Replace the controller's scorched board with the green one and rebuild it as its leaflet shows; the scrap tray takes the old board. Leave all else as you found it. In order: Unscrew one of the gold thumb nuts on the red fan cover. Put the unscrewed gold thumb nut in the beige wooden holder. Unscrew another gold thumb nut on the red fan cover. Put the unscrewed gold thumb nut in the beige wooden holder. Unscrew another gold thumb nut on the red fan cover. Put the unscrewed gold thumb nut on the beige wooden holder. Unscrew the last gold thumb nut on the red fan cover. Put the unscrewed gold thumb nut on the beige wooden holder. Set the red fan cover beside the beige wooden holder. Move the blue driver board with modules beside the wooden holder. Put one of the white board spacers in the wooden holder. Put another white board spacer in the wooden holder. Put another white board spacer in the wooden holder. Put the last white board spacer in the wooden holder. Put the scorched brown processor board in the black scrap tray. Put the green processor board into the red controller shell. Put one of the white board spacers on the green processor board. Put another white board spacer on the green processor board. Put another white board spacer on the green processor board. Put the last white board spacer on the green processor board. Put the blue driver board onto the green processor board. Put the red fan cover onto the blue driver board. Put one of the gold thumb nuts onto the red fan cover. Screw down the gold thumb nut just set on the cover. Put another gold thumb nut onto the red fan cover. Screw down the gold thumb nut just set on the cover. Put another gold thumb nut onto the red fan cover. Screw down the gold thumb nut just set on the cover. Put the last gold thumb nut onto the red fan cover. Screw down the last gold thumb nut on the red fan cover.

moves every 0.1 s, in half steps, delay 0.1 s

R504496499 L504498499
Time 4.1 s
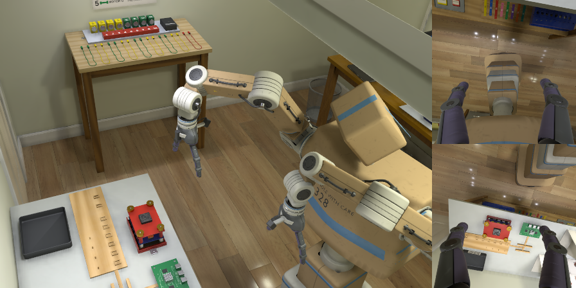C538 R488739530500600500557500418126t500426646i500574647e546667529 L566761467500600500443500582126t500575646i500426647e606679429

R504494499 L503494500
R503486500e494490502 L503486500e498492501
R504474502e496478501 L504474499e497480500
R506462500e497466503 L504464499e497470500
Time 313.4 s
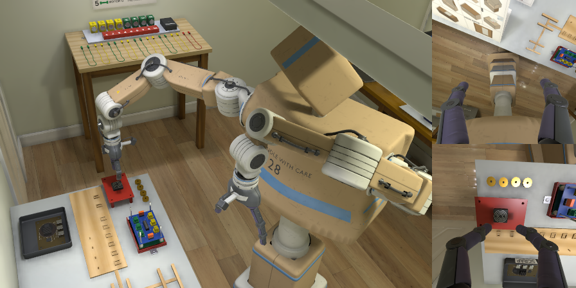C538 R419785565500600500541500409043t500470646i500529646e463682575 L527713441500600500426500567126t500575646i500426647e574634414

hold
hold
hold
hold
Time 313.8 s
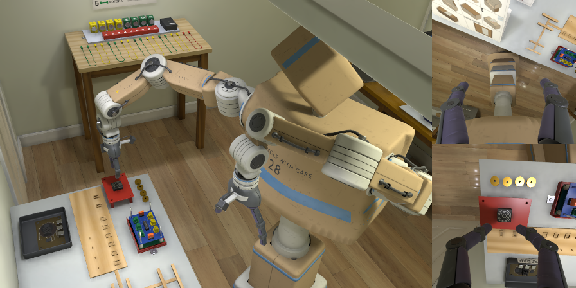C538 R419785565500600500541500409043t500470646i500529646e463682575 L527713441500600500426500567126t500575646i500426647e574634414

R504516502t500498500i500502500
R504536502499502498500
R504548499
R504554499
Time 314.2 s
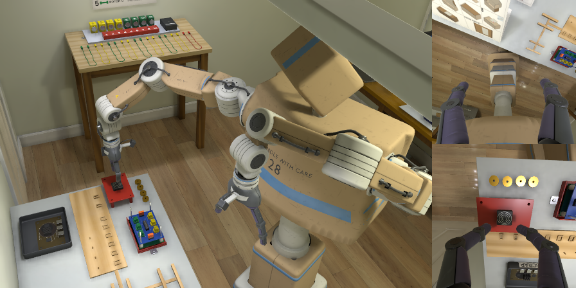C538 R419792565501600500540499408046t500468646i500531646e461685572 L527713441500600500426500567126t500575646i500426647e574634414

R503546500
R503534500500500503500e489520475
R504522502
R504516499
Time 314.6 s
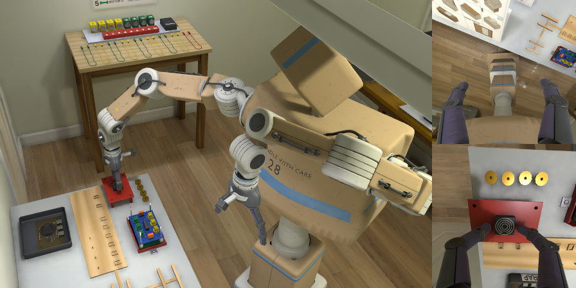C538 R419801565501600500540500408046t500468646i500531646e459690567 L527713441500600500426500567126t500575646i500426647e574634414

hold
R503500500
hold
hold
hold
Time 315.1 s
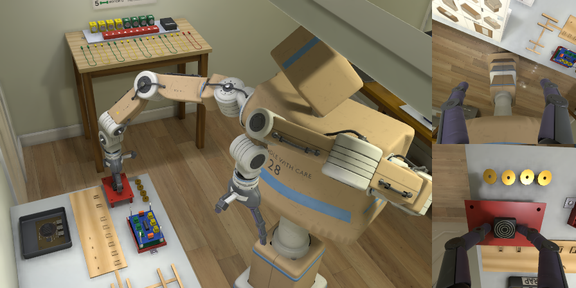C538 R419803565500600500540500408046t500468646i500531646e458691566 L527713441500600500426500567126t500575646i500426647e574634414

hold
hold
R504494499
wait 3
R503496500t500505500i500495500
hold
Rt500505500
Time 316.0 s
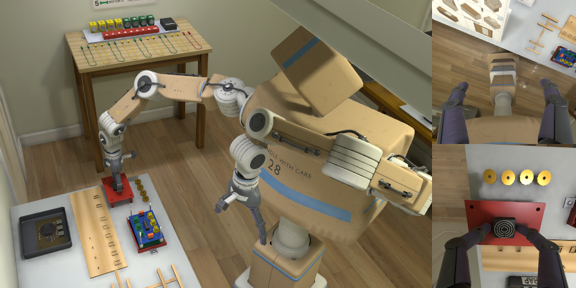C538 R419803565500600500540500408042t500470646i500529646e458691566 L527713441500600500426500567126t500575646i500426647e574634414

Rt500505500i500495500
Rt500501500i500499500
Rt500506498i500490498
Rt500512496i500481494
Rt500517494i500475491
R504486499
R506470498t500517494i500476491
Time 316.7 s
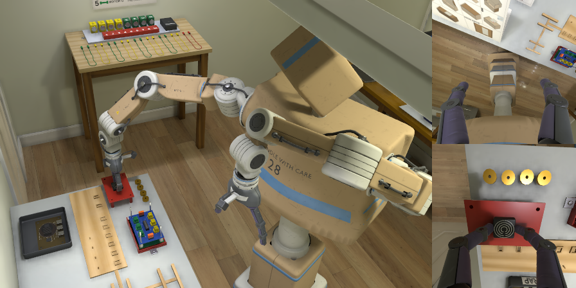C538 R419803565500600500540500408034t500475646i500525646e459690567 L527713441500600500426500567126t500575646i500426647e574634414

R512456489t500517495
R521446476
R531434459
R539426450
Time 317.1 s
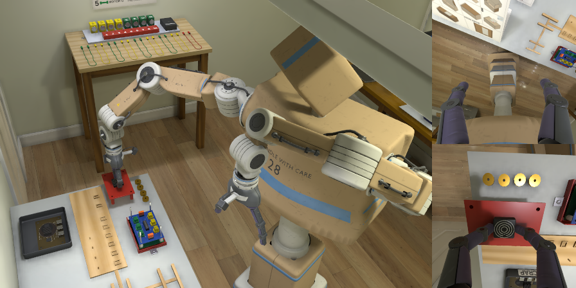C538 R422793561500600500540500408034t500475646i500526646e462684574 L527713441500600500426500567126t500575646i500426647e574634414

R543424443
R546428441
R550446435
R554472426
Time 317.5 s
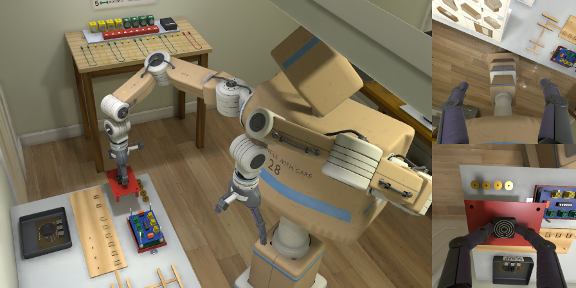C538 R430778549499600500540500408034t500475646i500526646e466680580 L527713441500600500426500567126t500575646i500426647e574634414

R559488416
R564494412
R562496416
R562498419499498498500
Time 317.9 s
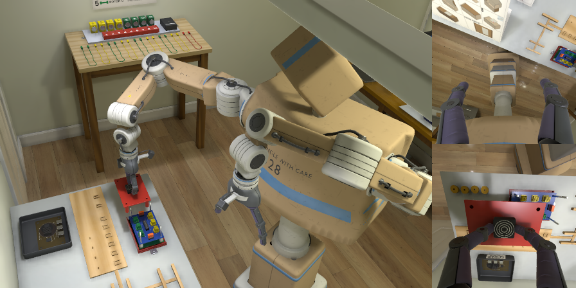C538 R443776530499600500540500408034t500475646i500526646e460681572 L527713441500600500426500567126t500575646i500426647e574634414

R554500431e470504444
R540504452
R525504470
R512500489
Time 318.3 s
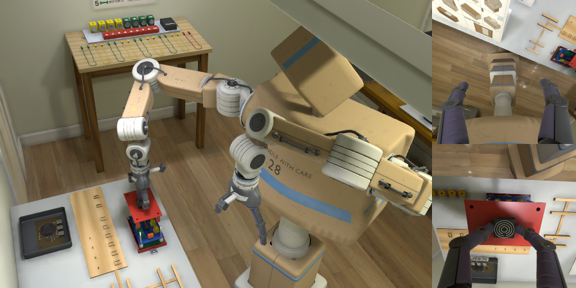C538 R453777517500600500541500409034t500475646i500526646e456682563 L527713441500600500426500567126t500575646i500426647e574634414

hold
R503496500
hold
R503498500
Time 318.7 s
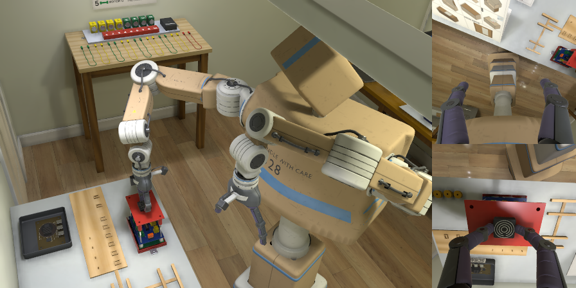C538 R453777516500600500541500409034t500475646i500526646e456682563 L527713441500600500426500567126t500575646i500426647e574634414

R503502500
R503506500
R504506499
R504506499
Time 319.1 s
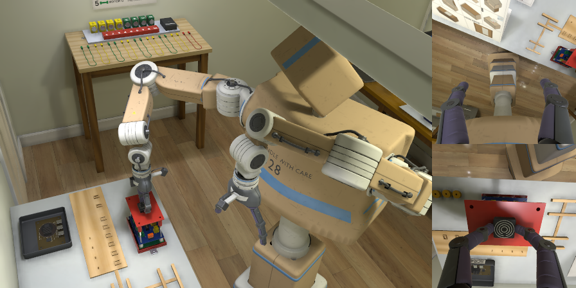C538 R453779516500600500541500409034t500475646i500526646e455683562 L527713441500600500426500567126t500575646i500426647e574634414

R503506500
R503506500
R503506500501500502500
R503506500
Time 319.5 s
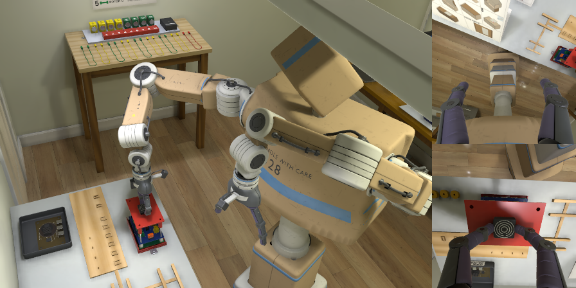C538 R453781516500600500541500409034t500475646i500526646e455684561 L527713441500600500426500567126t500575646i500426647e574634414

R503506500
R503506500
R503506500
R503506500
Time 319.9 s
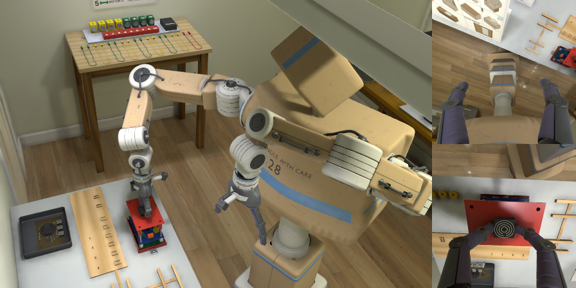C538 R453784516500600500541500409034t500475646i500526646e455684561 L527713441500600500426500567126t500575646i500426647e574634414

R503506500
R503504500
hold
hold
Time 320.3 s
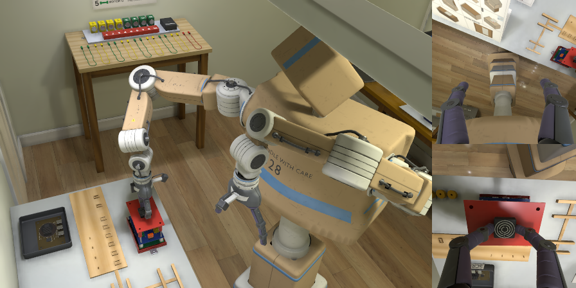C538 R453785516500600501541501409034t500476645i500526646e455685560 L527713441500600500426500567126t500575646i500426647e574634414

R503514500
R503526500
R503532500
R503524500
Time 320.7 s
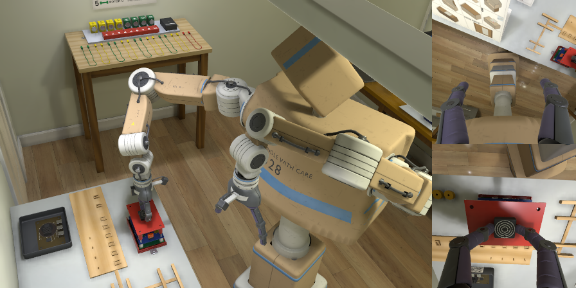C538 R453790516500600501541501409034t500476646i500527646e454687558 L526713441500600500426500567126t500575646i500426647e574634414

R506518500
R506512500
R503504500
hold
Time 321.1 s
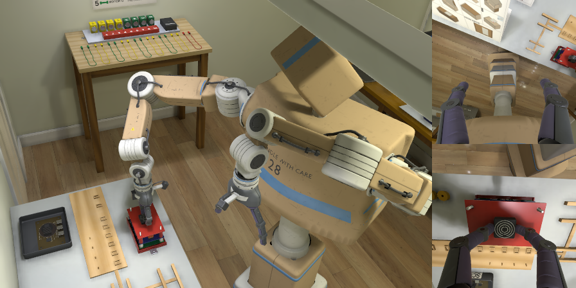C538 R453793516500600500541500409034t500475646i500526646e454689557 L527713441500600500426500567126t500575646i500426647e574634414

hold
Rt500513496i500482495
Rt500504499i500494499
Rt500499500i500501500
Rt500497500i500503500
R503498500t500496500i500504500
hold
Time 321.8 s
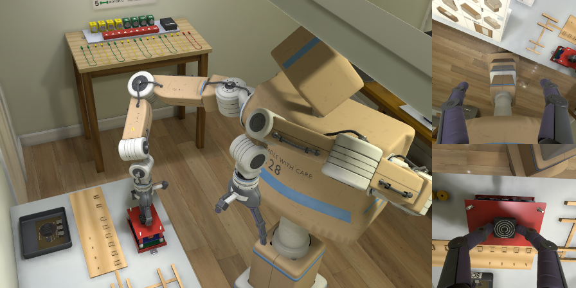C538 R453794516500600500541500409040t500472646i500529646e454689558 L527713441500600500426500567126t500575646i500426647e574634414

Rt500496500
hold
R503494500
R503476500i500501500
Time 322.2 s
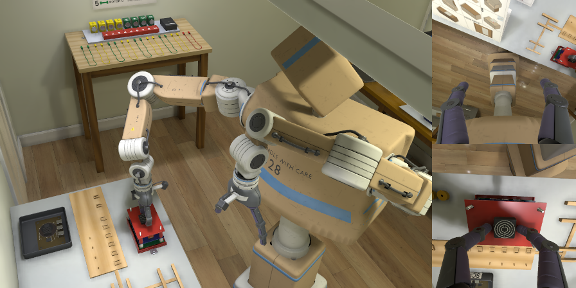C538 R453793516500600500541500409045t500469646i500531646e454688558 L527713441500600500426500567126t500575646i500426647e574634414

R504458502
R502458509502492499500
R500466521502482499500
R494482548500458500500
